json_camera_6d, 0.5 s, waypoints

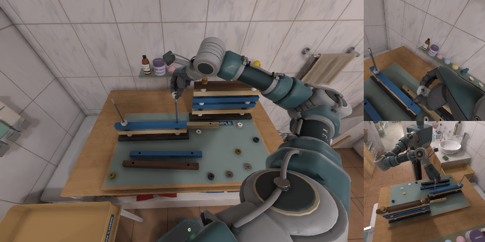R -25 -111 550, -28 67 69, -28 -74 61, 21, tips 15 29 124, 24 64 125, 6 65 125, -10 43 56, -22 42 51. Base. Head -32 50. Camera 1515, 0 -65 -76
{"arm": {"position": [-0.025, -0.111, 0.550], "rotation": [-0.920, 0.024, -0.392, -0.280, -0.740, 0.612], "gripper": 0.021, "thumb": [0.015, 0.029, 0.124], "index": [0.024, 0.064, 0.125], "middle": [0.006, 0.065, 0.125], "ring": [-0.010, 0.043, 0.056], "little": [-0.022, 0.042, 0.051]}, "base": [0.000, 0.000, 0.000], "head": [-0.559, 0.865]}

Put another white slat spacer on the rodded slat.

{"arm": {"position": [-0.024, -0.051, 0.619], "rotation": [-0.920, 0.024, -0.392, -0.280, -0.740, 0.612], "gripper": 0.006, "thumb": [0.015, 0.037, 0.122], "index": [0.023, 0.059, 0.124], "middle": [0.006, 0.061, 0.124], "ring": [-0.010, 0.043, 0.056], "little": [-0.021, 0.042, 0.051]}, "base": [0.000, 0.000, 0.000], "head": [-0.558, 0.866]}
